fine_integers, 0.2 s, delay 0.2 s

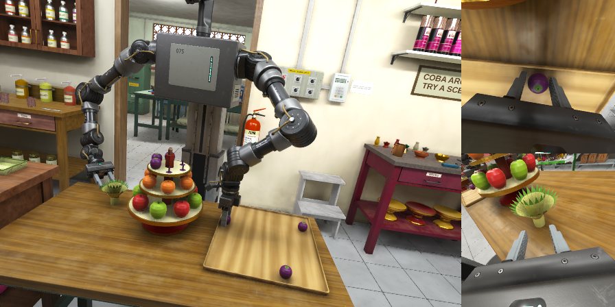R 303 -280 54, 48 79 -37, 85 -52 0, 45. L 294 259 21, 0 0 -100, -100 2 0, 46. Base. Camera 1208 440 578, -94 -20 -29, -25 96 13
30309,-28025,5444,-19443,-10895,-13118,4461,29352,25865,2129,-21931,22471,-9,4573,0,0,0

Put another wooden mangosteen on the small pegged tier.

30308,-28011,5431,-19442,-10894,-13119,4461,29372,25880,2154,-21931,22467,-21,76,-16,2,0
